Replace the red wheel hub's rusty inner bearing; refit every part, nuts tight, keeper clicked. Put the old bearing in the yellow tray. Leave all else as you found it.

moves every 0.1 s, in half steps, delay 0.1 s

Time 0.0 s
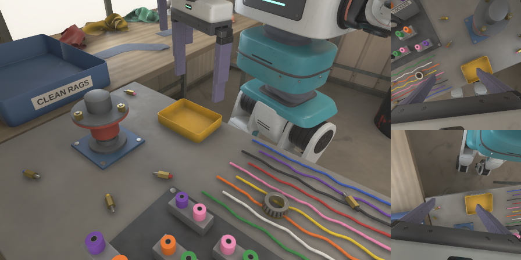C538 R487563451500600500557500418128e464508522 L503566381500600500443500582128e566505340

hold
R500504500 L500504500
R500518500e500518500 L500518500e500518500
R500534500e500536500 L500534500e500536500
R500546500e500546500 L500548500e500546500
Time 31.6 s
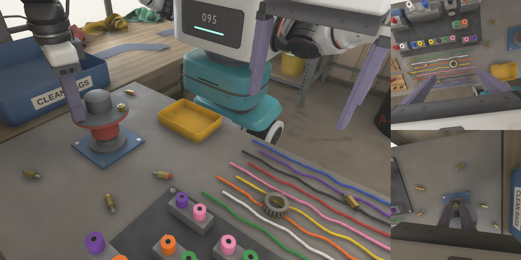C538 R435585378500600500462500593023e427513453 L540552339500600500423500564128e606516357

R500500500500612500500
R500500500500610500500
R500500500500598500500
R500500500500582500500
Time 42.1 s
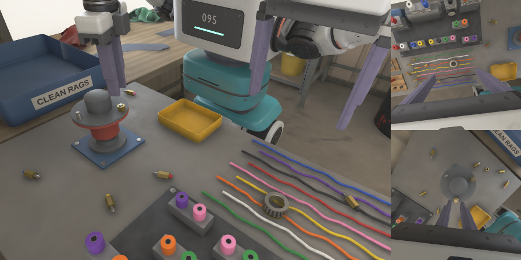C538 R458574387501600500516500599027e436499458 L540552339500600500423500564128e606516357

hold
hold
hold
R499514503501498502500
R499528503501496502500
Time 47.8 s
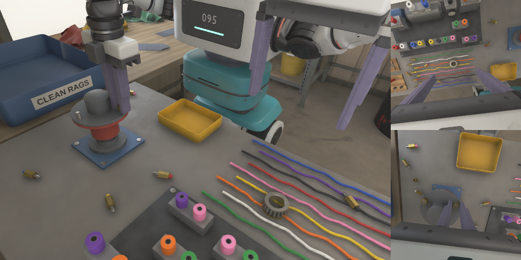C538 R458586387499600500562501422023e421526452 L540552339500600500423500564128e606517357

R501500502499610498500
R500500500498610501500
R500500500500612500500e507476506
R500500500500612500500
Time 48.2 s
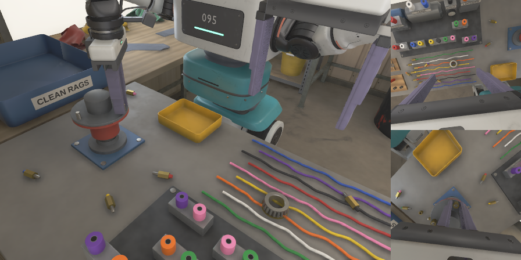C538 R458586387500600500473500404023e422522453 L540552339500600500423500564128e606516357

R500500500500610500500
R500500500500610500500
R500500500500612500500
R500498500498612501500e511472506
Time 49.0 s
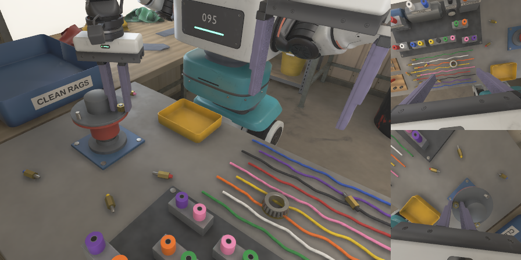C538 R458586387500600500404500527023e426513455 L540552339500600500423500564128e606516357

R500500500500612500500
R500498500500610500500
R500500500500610500500
R500500500501612502500
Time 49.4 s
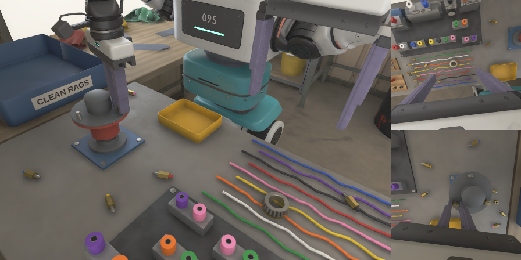C538 R458586387500600500455500589023e430507456 L540552339500600500423500564128e606516357

R500500500501610502500
R500500500498600501500
R500500500498582501500
R500500500500548500500e516484502
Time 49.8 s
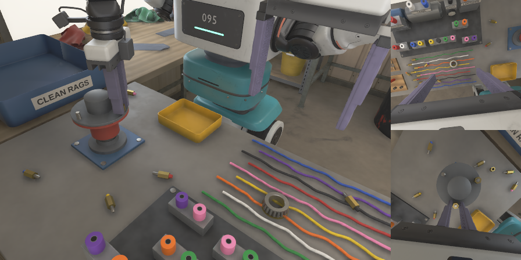C538 R458586387499600500527500596023e434501456 L540552339500600500423500564128e606516357

R500500500500518500500
R500500500
R500498500500498500477
hold
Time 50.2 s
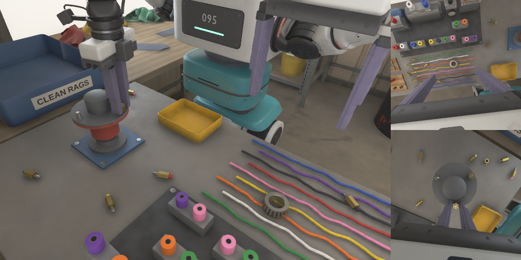C538 R458586387499600500535500594023e435500456 L540552339500600500423500564128e606516357

R500500500
hold
hold
hold
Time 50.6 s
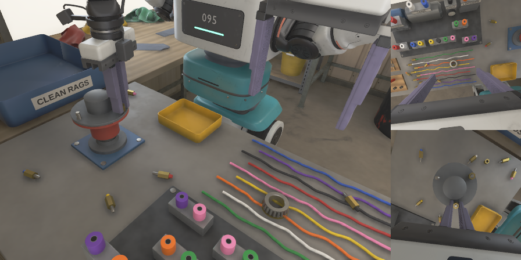C538 R458585387499600500534500594016e435500456 L540552339500600500423500564128e606516357

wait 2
R501500502500466500500
R501500502502430499500
R500500500502408499500
R500500500502396499500
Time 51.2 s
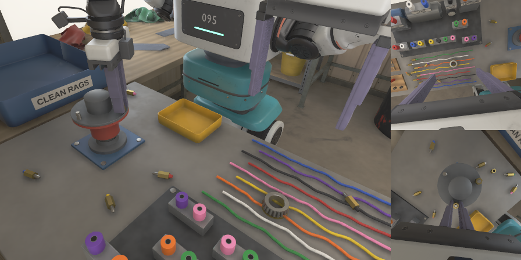C538 R458585387499600500491500600016e432504456 L540552339500600500423500564128e606516357

R500500500500390500500
R501500502500390500500
R501500502502390499500e483524496
R501500502502390499500
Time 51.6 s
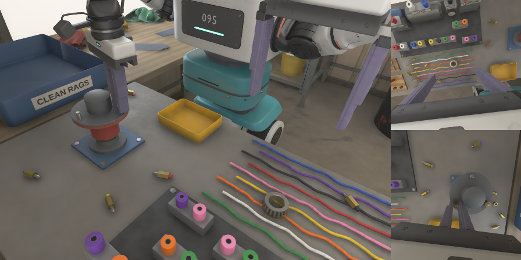C538 R458585387499600500415500552016e428510455 L540552339500600500423500564128e606516357

R501500502502388499500
R501500502502388499500
R500500500502390499500e489520496
R500500500502390499500
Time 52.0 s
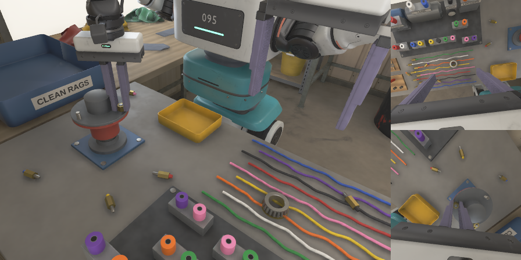C538 R458585387500600500404500471016e425515454 L540552339500600500423500564128e606516357

R500500500502388499500
R498500501500388500500
R498500501500390500500
R498500501502390499500e496516495
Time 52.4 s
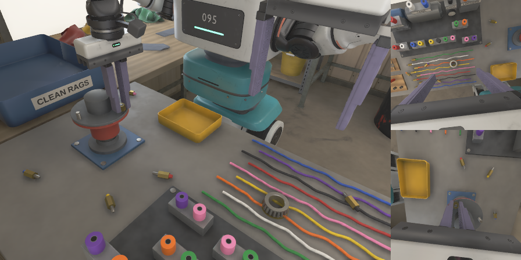C538 R458585387500600500448500415016e422520453 L540552339500600500423500564128e606516357

R498500501502388499500
R498500501500388500500
R498500501500390500500
R498500501500390500500
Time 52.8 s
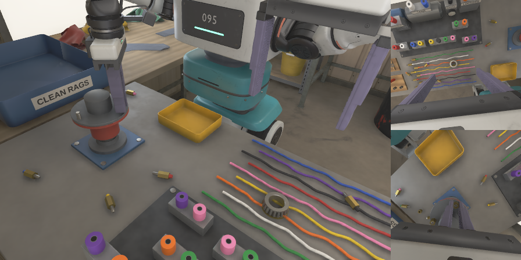C538 R458585387500600500538500408016e421525452 L540552339500600500423500564128e606516357

R500500500500390500500
R500500500500388500500e498510496
R500500500501388502500
R500500500501392502500
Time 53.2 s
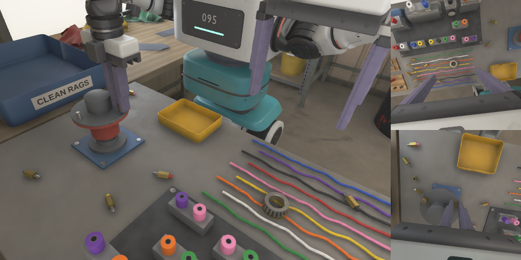C538 R458585387500600500590500457016e420528451 L540552339500600500423500564128e606516357

R500500500502402499500
R500500500500418500510
R500500500500452500507
R500500500500482500500
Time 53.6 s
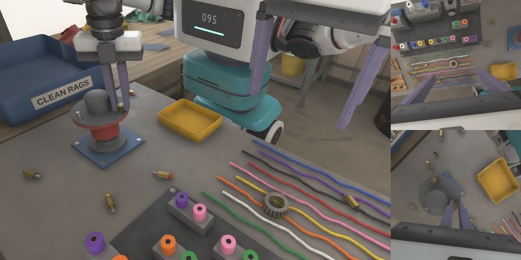C538 R458585387500600500599500515026e420531451 L540552339500600500423500564128e606516357

hold
R500500500500506500500
R500500500500536500500
R500500500500570500500
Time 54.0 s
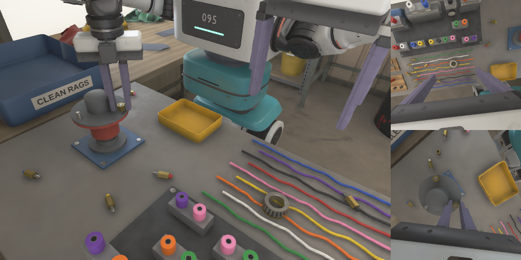C538 R458585387500600500600500497023e420530451 L540552339500600500423500564128e606516357

R500500500500592500500e503484503
R500500500500604500500
R500500500500610500500
R500500500500612500500e504480505
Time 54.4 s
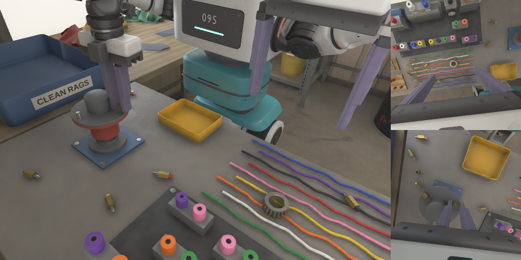C538 R458585387500600500576500435023e421527451 L540552339500600500423500564128e606516357

R500500500500612500500
R500500500500612500500
R500500500500610500500
R500500500498610501500e505478507
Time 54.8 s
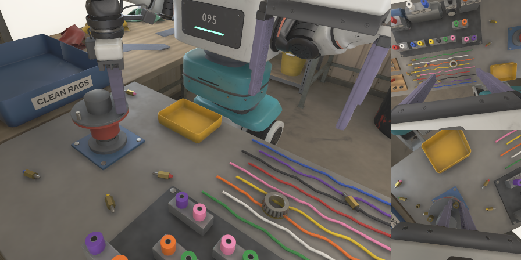C538 R458585387500600500492500400023e422523452 L540552339500600500423500564128e606516357

R500500500498612501500
R500500500500612500500
R500500500499610498500
R499500498498610501500e509476507
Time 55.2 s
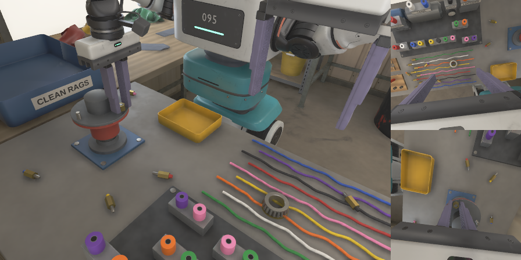C538 R458585387500600500427500431023e423519453 L540552339500600500423500564128e606516357

R500498500500612500500
R502498499500612500500
R500500500498610501500
R500500500498610501500e514472507
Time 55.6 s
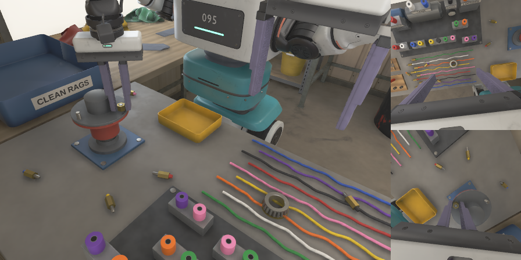C538 R458585387500600500402500518023e425514454 L540552339500600500423500564128e606516357

R500500500500610500500
R500500500500612500500
R500500500500612500500
R500500500500610500500e519470505
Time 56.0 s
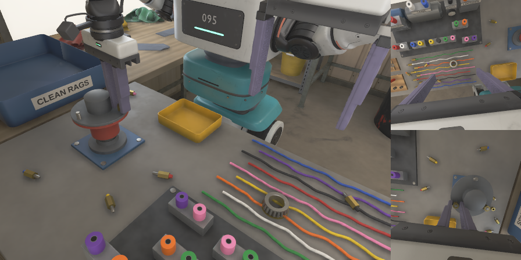C538 R458585387500600500440500580023e429509455 L540552339500600500423500564128e606517357

R500500500500610500500
R500500500498610501500
R500500500500600500500
R500500500500584500500
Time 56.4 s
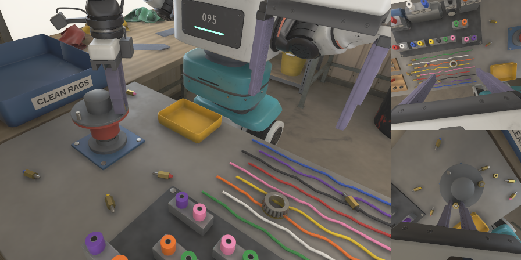C538 R458585387500600500515500599023e433502456 L540552339500600500423500564128e606516357

R500500500500550500500
hold
hold
R500500500500498500477
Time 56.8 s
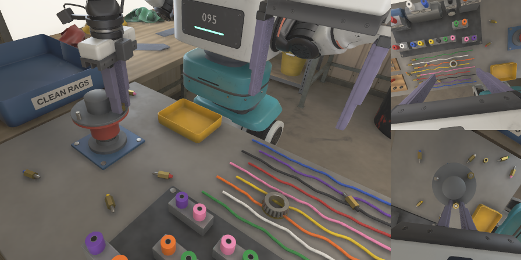C538 R458585387500600500537500593023e434501456 L540552339500600500423500564128e606516357

hold
hold
hold
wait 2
R500500500500466500500
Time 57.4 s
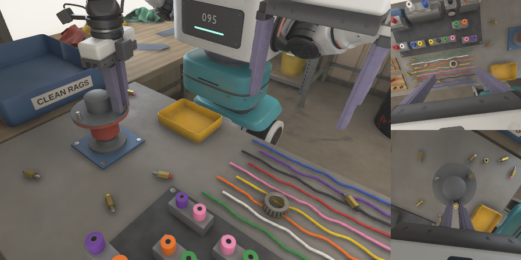C538 R458585387500600500536500593016e434501456 L540552339500600500423500564128e606516357

R500500500500428500500
R500500500500404500500
R500500500500394500500e483522496
R500500500500390500500
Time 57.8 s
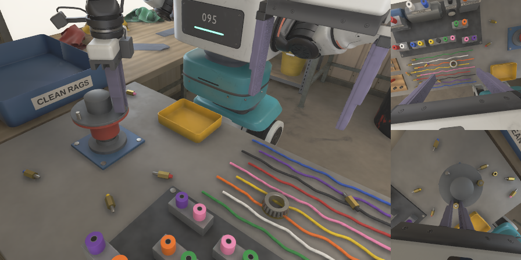C538 R458585387500600500471500596016e430506456 L540552339500600500423500564128e606516357

R500500500500390500500
R500500500500390500500
R500500500500390500500
R500500500502388499500
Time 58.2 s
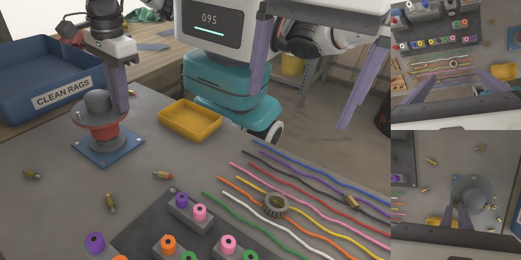C538 R458585387500600500410500543016e426512455 L540552339500600500423500564128e606516357

R500500500502388499500e489520496
R500500500500390500500
R500500500500390500500
R500500500500388500500
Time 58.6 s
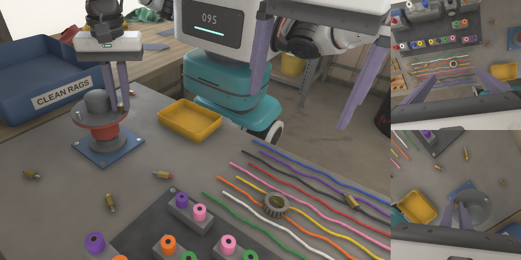C538 R458585387500600500404500472016e424517454 L540552339500600500423500564128e606516357

R500500500500388500500
R498500501500390500500
R498500501500390500500e494516496
R498500501502388499500
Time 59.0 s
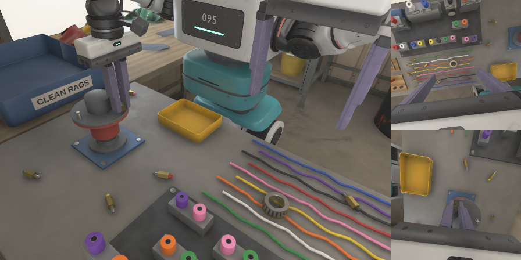C538 R458585387500600500456500410016e422521453 L540552339500600500423500564128e606516357

R500500500500388500500
R500500500500390500500
R500500500500390500500
R500500500500388500500e498512496
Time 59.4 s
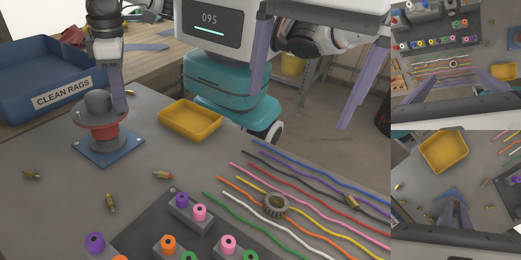C538 R458585387500600500538500407016e421526452 L540552339500600500423500564128e606516357

R500500500501388502500
R500500500501390502500
R500500500502390499500
R500500500500400500500
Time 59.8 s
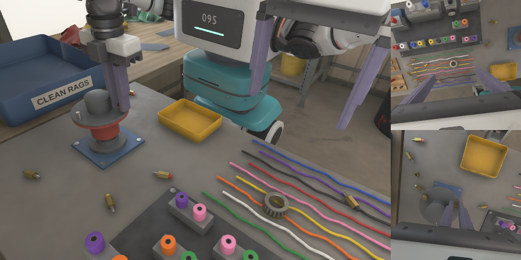C538 R458585387500600500594500466016e420529451 L540552339500600500423500564128e606516357

R500500500500416500510
R500500500500450500507
R500500500500482500500
hold
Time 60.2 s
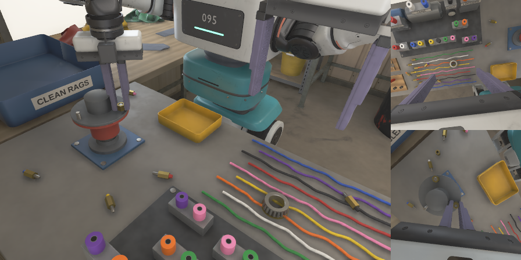C538 R458585387500600500599500516026e420531451 L540552339500600500423500564128e606516357

R499500498500504500500
R499500498500528500500e503488501
R500500500500556500500
R501500502500582500500
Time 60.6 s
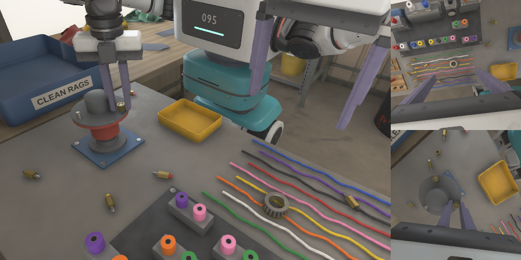C538 R458585387500600500600500495023e420529451 L540552339500600500423500564128e606516357

R500500500500600500500
R500500500500608500500
R500500500500608500500
R500500500500608500500e506478504
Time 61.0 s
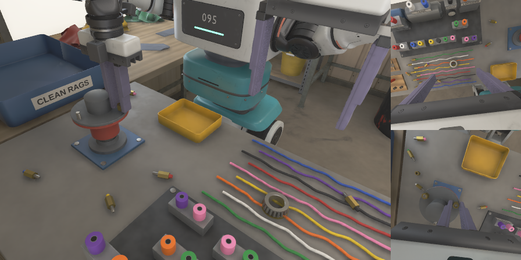C538 R458585387500600500568500426023e421527451 L540552339500600500423500564128e606516357

R500500500500610500500
R500498500500610500500
R500500500500608500500
R500500500500608500500
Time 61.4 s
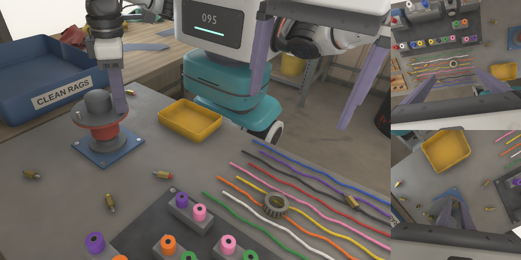C538 R458585387500600500502500400023e422523452 L540552339500600500423500564128e606516357

R500500500498608501500e505478507
R500500500498608501500
R501500502500610500500
R500500500500610500500
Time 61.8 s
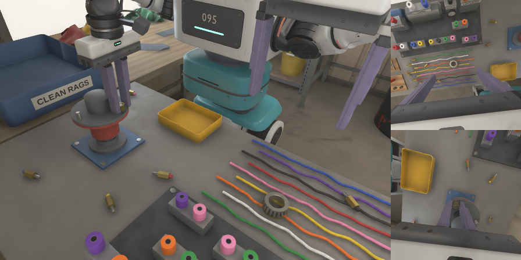C538 R458585387499600500428500430023e423519453 L540552339500600500423500564128e606516357

R500498500500608500500e511474506
R500500500498608501500
R500500500498610501500
R500500500500610500500
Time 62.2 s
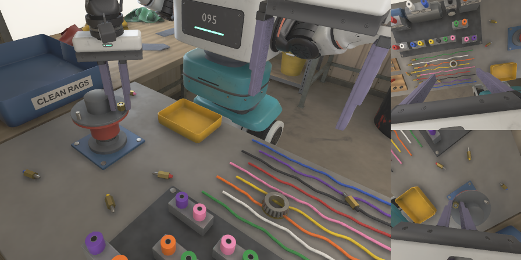C538 R458585387499600500401500515023e425513455 L540552339500600500423500564128e606516357

R500500500500606500500
R500500500500590500500e515476504
R500500500500570500500
R500500500500538500500
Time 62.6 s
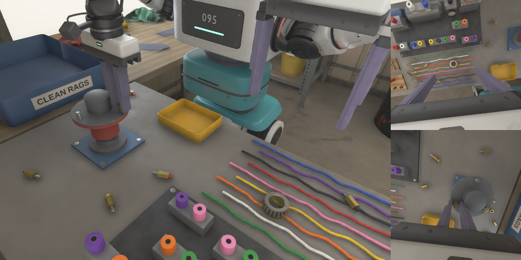C538 R458585387500600500429500570023e428509455 L540552339500600500423500564128e606516357

R500500500500512500500
hold
R500500500500500500477
hold
hold
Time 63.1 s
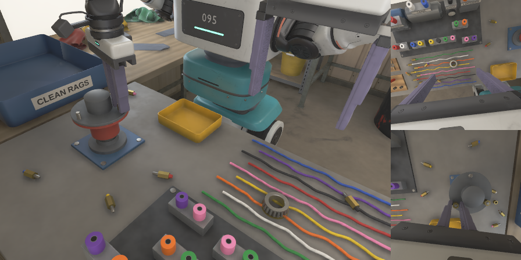C538 R458585387500600500437500578023e428509455 L540552339500600500423500564128e606516357

hold
hold
hold
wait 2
R500500500500472500500
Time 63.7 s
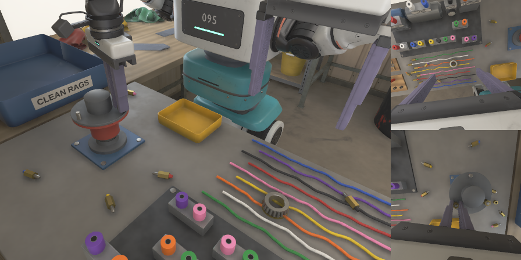C538 R458585387500600500437500578016e428509455 L540552339500600500423500564128e606516357

R500500500500442500500
R500500500500420500500
R500500500500404500500
R500500500500394500500
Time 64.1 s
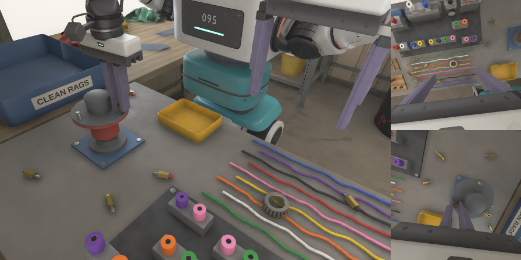C538 R458585387500600500402500522016e426513455 L540552339500600500423500564128e606516357

R500500500500392500500e490518498
R500500500500394500500
R500500500500394500500
R500500500500392500500
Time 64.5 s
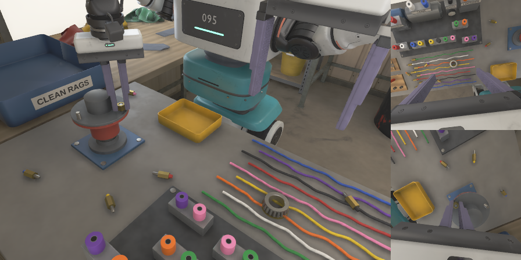C538 R458585387499600500412499453016e424517454 L540552339500600500423500564128e606517357

R500500500502392499500
R500500500502394499500
R500500500500394500500e495514498
R500500500500392500500
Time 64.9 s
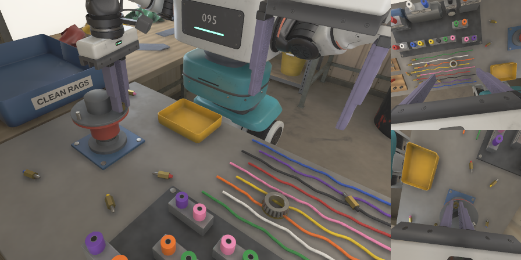C538 R458585387500600500472500404016e422522453 L540552339500600500423500564128e606517357

R500500500502392499500
R500500500502394499500
R500500500500394500500
R500500500500392500500e497512497
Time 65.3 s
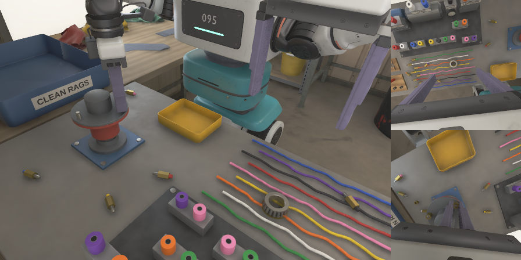C538 R458585387500600500550500414016e421526452 L540552339500600500423500564128e606517357

R500500500500396500500
R500500500500410500500
R500498500500430500500
R500496500500462500500
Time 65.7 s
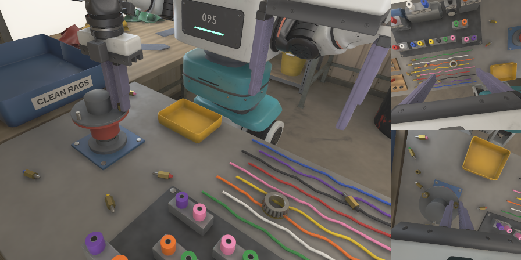C538 R458585387500600500593500464016e420529451 L540552339500600500423500564128e606516357

R500496500
R500496500
R500494500
hold
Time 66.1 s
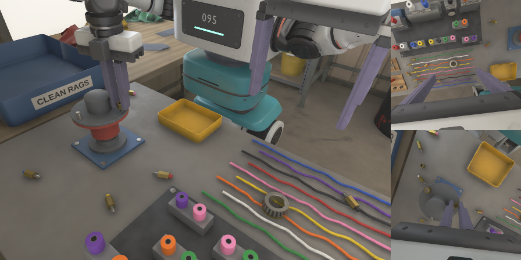C538 R458584387500600500595500468016e420529451 L540552339500600500423500564128e606516357

hold
hold
R500486500
R500468500
R500440500
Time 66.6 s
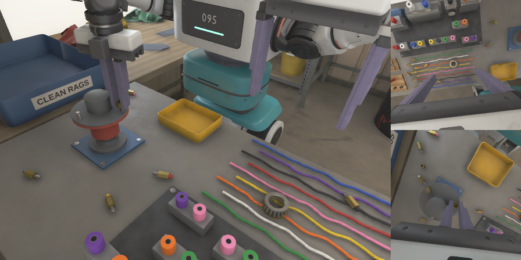C538 R458581387500600500595500468016e421527451 L540552339500600500423500564128e606516357

R500418500e523444503
R501404502501502502500e531432506
R501402506501508502500e528448503
R493418518500528500500e514464512
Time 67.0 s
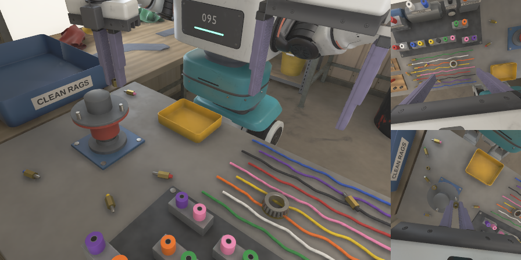C538 R458560388499600500594501466016e426515452 L540552339500600500423500564128e606516357

R486444534500550500500e497470529
R482472549500568500500e482476545
R481494558500582500500e472484556
R479512563502590499500e468492562
